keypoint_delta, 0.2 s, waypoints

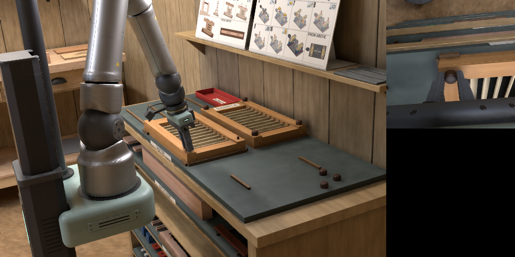R -61 562 1465, 18 98 8, -42 0 91, 21. Base. Camera 640, -3 33 94, 100 8 0

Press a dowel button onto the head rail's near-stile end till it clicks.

R499502500504500493499500507 B500500500
